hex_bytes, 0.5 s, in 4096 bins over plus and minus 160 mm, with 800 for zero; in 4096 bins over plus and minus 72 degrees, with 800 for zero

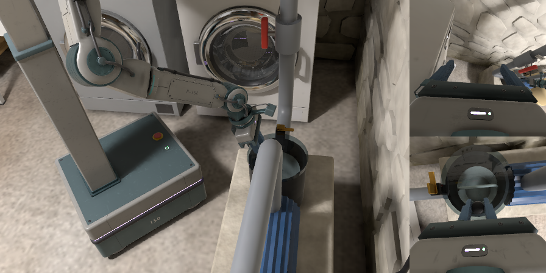R 62 838 740, 36 93 -9, -23 0 -97, 28. L 79 561 1403, 74 53 -41, -21 -39 -89, 110. Camera 1453, -9 72 69, 99 13 0

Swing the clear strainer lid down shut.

81480E7C7800800800902802801805800800800000
